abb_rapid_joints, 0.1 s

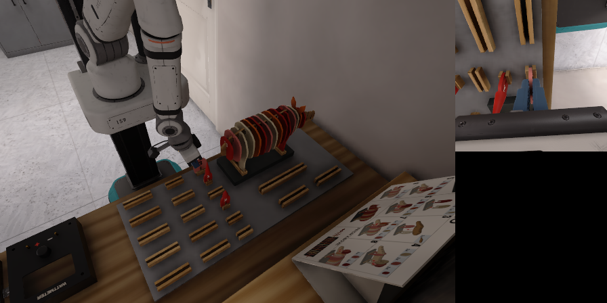R joints -11 45 143 125 18 -24, 351 112 831, 0 26 -97, -100 1 0, 5. Torso joints 591. Base. Camera 853 -107 1495, -55 38 -74, 55 84 3
MoveAbsJ [-10.6,44.7,143.0,124.6,18.1,-24.2], vmax, fine, tool0;
g_MoveTo 4.9;
Set_torso [590.7];
Set_base [0.0,0.0,0.0];

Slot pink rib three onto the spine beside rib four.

MoveAbsJ [-10.5,44.3,143.3,124.3,18.0,-23.9], vmax, fine, tool0;
g_MoveTo 0.0;
Set_base [-0.1,0.0,0.0];
